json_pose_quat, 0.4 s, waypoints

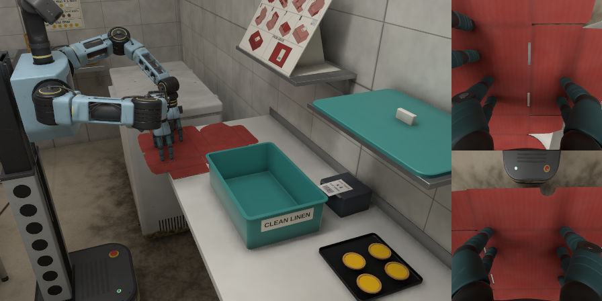R 414 -36 864, 0 0 -100, -2 100 0, 103, tips 18 -60 131, 19 59 131, -19 59 131, -19 -59 131. L 486 98 864, 1 0 -100, -2 100 0, 102, tips 18 59 131, 19 -59 131, -19 -59 131, -19 60 131. Base. Camera 209 -1389 1602, 29 83 -48, 94 -34 -1
{"right": {"position": [0.414, -0.036, 0.864], "rotation": [0.002, -0.009, 1.000, 0.001], "gripper": 0.103, "thumb": [0.018, -0.060, 0.131], "index": [0.019, 0.059, 0.131], "middle": [-0.019, 0.059, 0.131], "ring": [-0.019, -0.059, 0.131]}, "left": {"position": [0.486, 0.098, 0.864], "rotation": [0.004, -0.010, 1.000, -0.001], "gripper": 0.102, "thumb": [0.018, 0.059, 0.131], "index": [0.019, -0.059, 0.131], "middle": [-0.019, -0.059, 0.131], "ring": [-0.019, 0.060, 0.131]}, "base": [0.000, 0.000, 0.000]}

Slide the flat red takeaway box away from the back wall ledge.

{"right": {"position": [0.402, -0.034, 0.861], "rotation": [0.001, -0.001, 1.000, 0.001], "gripper": 0.101, "thumb": [0.018, -0.059, 0.131]}, "left": {"position": [0.477, 0.099, 0.863], "rotation": [0.003, -0.002, 1.000, -0.001], "middle": [-0.019, -0.059, 0.130], "ring": [-0.019, 0.059, 0.131]}}
